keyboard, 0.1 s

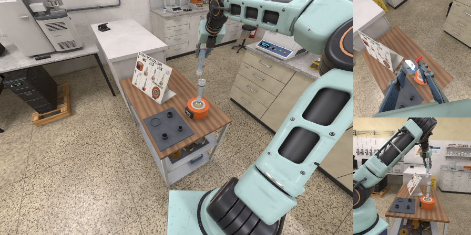R 132 306 694, -4 81 58, 100 2 4, 37. Camera 765, 0 76 65, 100 0 0

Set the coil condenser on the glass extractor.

> d9 f10 w1 x37
